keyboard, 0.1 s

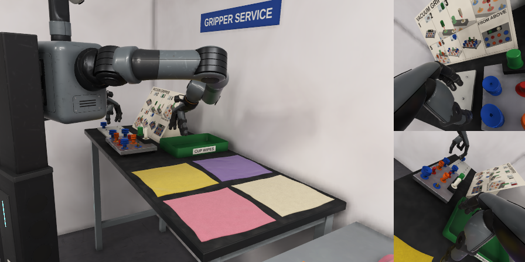R -67 305 1271, -1 100 0, -53 -1 85, 96, tips 17 -13 122, 29 106 123, 6 107 125, -18 107 121. L -431 333 1546, 1 100 -1, -40 0 -92, 54, tips 17 -11 123, 27 -82 125, 6 -82 125, -13 -40 67. Base. Camera 452, 1 24 97, 100 -4 0

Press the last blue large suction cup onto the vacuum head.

L> a9 w16 q1
